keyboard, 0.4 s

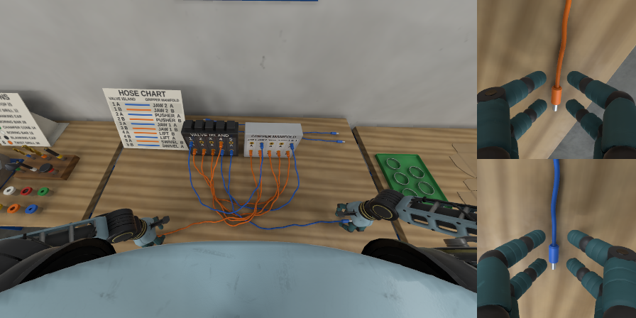R 430 679 118, 1 100 0, -7 0 100, 22, tips 19 -19 131, 19 19 131, -19 20 131, -19 -19 131. L -317 679 61, 0 100 -1, 41 -1 -91, 21, tips 19 19 131, 19 -19 131, -19 -19 131, -19 19 131. Base. Head 0 60. Camera 1575, 0 86 51, 100 0 0

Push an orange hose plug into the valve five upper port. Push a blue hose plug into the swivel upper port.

R> d2 f30 s4 e2 L> a1 f29 s1 e3
